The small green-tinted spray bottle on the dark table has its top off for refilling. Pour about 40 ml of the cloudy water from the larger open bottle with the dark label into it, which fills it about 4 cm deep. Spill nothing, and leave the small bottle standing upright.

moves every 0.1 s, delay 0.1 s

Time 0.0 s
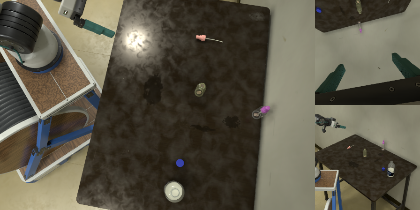C575 R480646343585550483519501598110

hold
R502502498498499502500
R506507495495499505500
R509511492492498507500
R511514490490496509500
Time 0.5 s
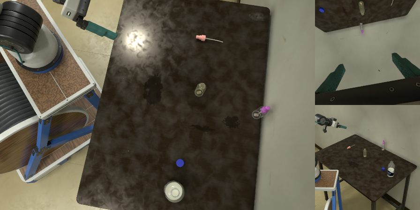C575 R482649342583553481518507598110

R512515488488496510500
R513516487487496511500
R512517487487496512500
R512518486488495512500
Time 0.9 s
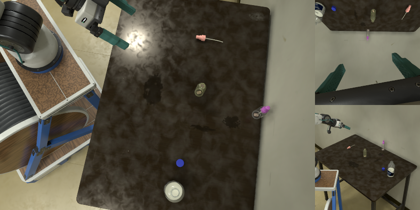C575 R487655337575562476509527596110

R512517485488495512500
R513517484487495512500
R512517484487495511500
R511518482488495511500
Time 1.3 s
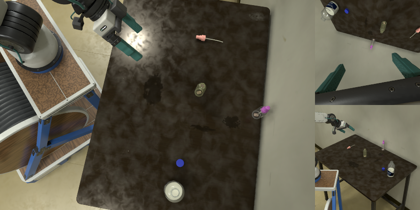C575 R493663330565569469494545589110

R511517481488495512500
R511517480488495512500
R510518478488495512500
R510518477488495512500
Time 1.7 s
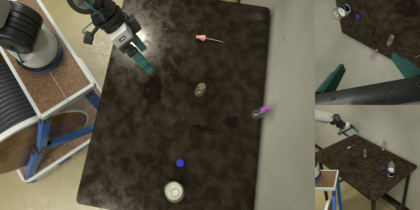C575 R498672320553574459476560577110

R510518477488495513500
R509518477488495513500
R509517476488494512500
R508518475489494512500
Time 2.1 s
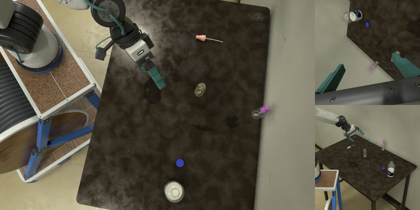C575 R502679311544575451460565564110

R509518474489495512500
R509518474489495513500
R508519474489494513500
R508519473489494513500
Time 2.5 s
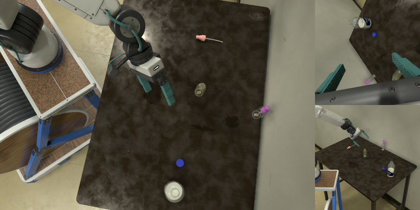C575 R506689298533574441439564546110

R507519473489494513500
R507520472489493513500
R506521472490493513500
R507521472490493513500
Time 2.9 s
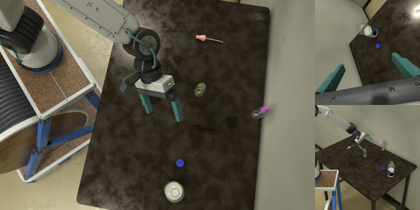C575 R510698285524569432423556529110

R507522472490493513500
R506523472490493513500
R505524472491493513500
R504525471491493513500
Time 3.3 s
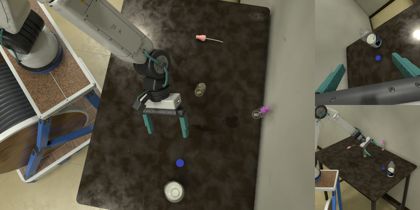C575 R512707274519564425412544515110

R505525471491492513500
R505527472491492513500
R503528473492492513500
R502530473492491513500
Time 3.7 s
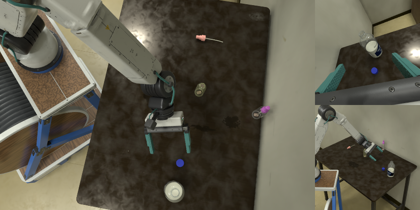C575 R514720260516556419403523497110

R502529474493492513500
R502528477494492512500
R501524481495493509500
R500520486496494507500
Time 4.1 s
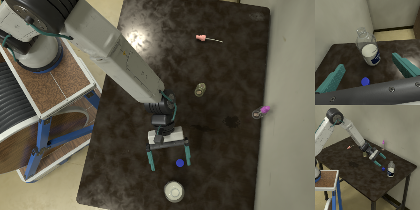C575 R515732250516552416401506485110

R499513491497497505500
hold
hold
hold
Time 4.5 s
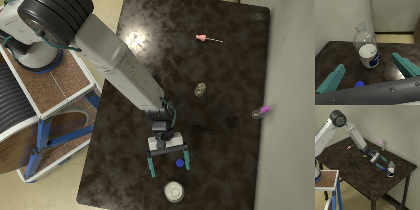C575 R515736247516550415402500481110

hold
R501503489
R503507478
R504509470
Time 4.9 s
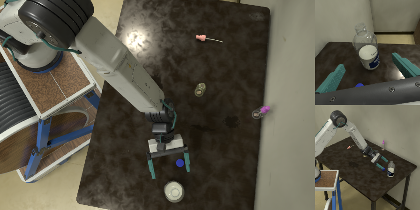C575 R515737244516550415402500481110

R505507467
R505506469
R505503473500499500496
R504502479
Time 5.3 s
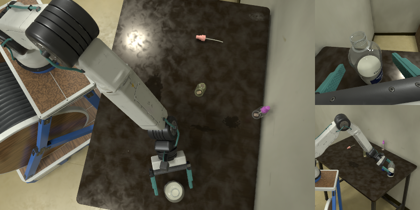C575 R517740230516550415402500481110

R503500485500500500496
R501500492
R500500498
R500500500500500500496
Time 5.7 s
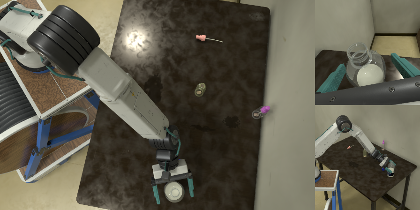C575 R519740224517550415402500481106

hold
R500499500500500500496
hold
hold
R500500501500500500496
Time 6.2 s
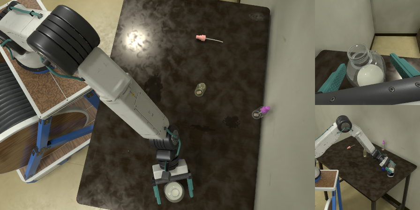C575 R519740224517550415402500481102

hold
R500500500500500500496
R500500500500500500496
hold
R500500500500500500496
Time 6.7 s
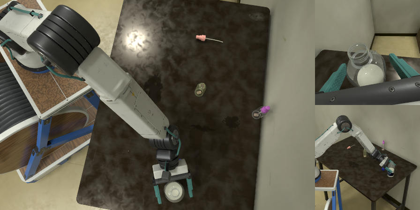C575 R519740225517550415402500481098

hold
R500500500500500500496
hold
R500500500500500500496
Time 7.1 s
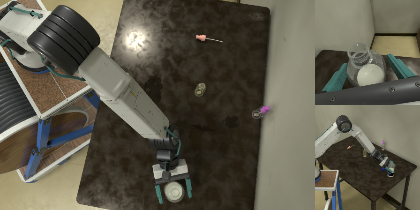C575 R519740225517550415402500481090

hold
R500500500500500500496
hold
R500499500500500500496
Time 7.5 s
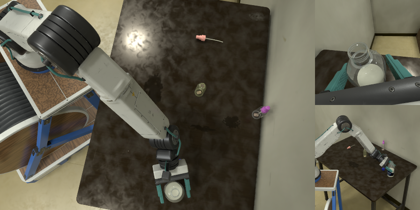C575 R519740225517550415402500481082

hold
R499500500500500500496
hold
R500500500500500500496
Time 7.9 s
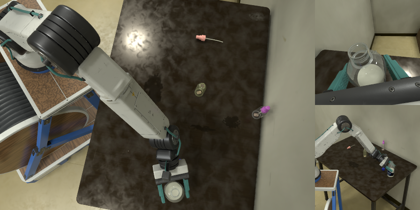C575 R519740225517550415402500481074

hold
R500500500500500500496
hold
R500500500500500500496
